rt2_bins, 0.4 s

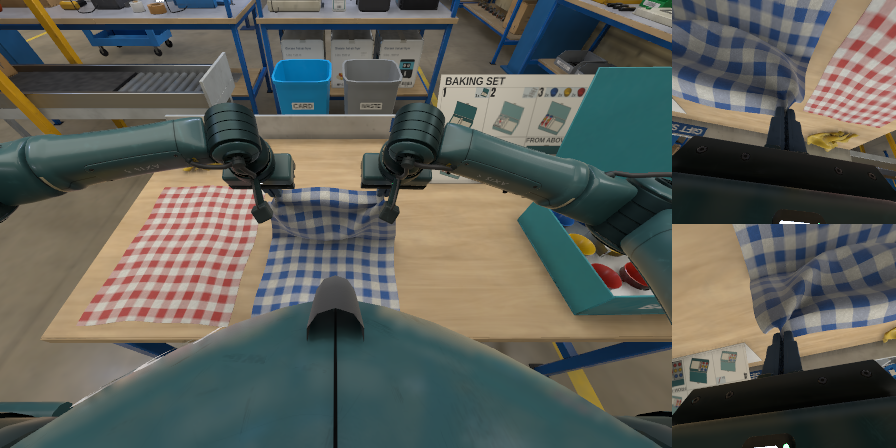R 483 -100 183, 45 1 -89, 2 100 1, 3. L 484 127 181, 45 -1 -90, 1 100 -1, 2. Base. Head 0 52. Camera 104 0 547, 62 0 -78, 0 -100 0

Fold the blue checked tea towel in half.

0 122 128 128 128 128 128 243 123 128 128 128 128 128 255 128 128 128 128 128
